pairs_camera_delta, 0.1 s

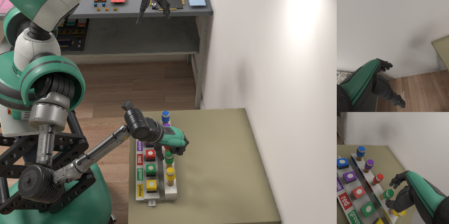R 4 126 1130, 1 73 68, 87 -35 36, 39, tips 15 19 124, 24 73 126, 6 73 125, -10 42 58, -22 41 53. L -57 -350 1383, -1 74 67, -91 28 -32, 96, tips 15 12 123, 21 -106 124, 4 -106 125, -13 -107 122, -28 -104 102. Base. Camera 960, 1 -74 -67

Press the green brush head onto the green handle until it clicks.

R: position x=+0 y=-22 z=-20 grip=+16 thumb thumb_x=+0 thumb_y=-8 thumb_z=+0 index index_x=+0 index_y=+8 index_z=+0 middle middle_x=+0 middle_y=+9 middle_z=+0 ring ring_x=+0 ring_y=-1 ring_z=+5 little little_x=+0 little_y=+0 little_z=+4 | L: position x=+0 y=+0 z=+0 | base forward=+0 left=+0 turn_left=+0.0
